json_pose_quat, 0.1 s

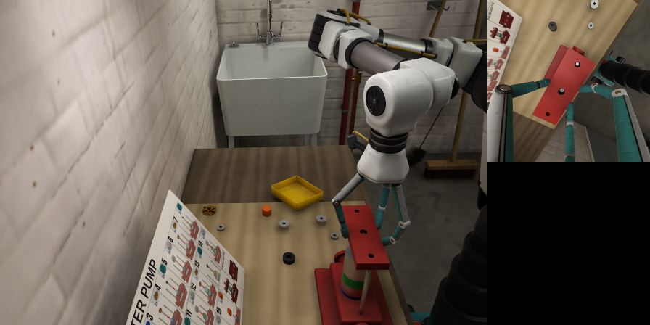R 366 164 237, -1 0 -100, -100 -2 1, 55, tips 0 -49 199, 21 16 198, -21 16 198. Camera 560 731 788, 7 -83 -56, -100 -5 -5
{"arm": {"position": [0.366, 0.164, 0.237], "rotation": [0.002, 0.715, -0.699, -0.003], "gripper": 0.055, "thumb": [0.000, -0.049, 0.199], "index": [0.021, 0.016, 0.198], "middle": [-0.021, 0.016, 0.198]}}

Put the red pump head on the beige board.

{"arm": {"position": [0.366, 0.163, 0.255], "rotation": [0.001, 0.715, -0.699, -0.001], "gripper": 0.040, "thumb": [0.000, -0.015, 0.192], "index": [0.022, -0.007, 0.194], "middle": [-0.024, -0.006, 0.194]}}
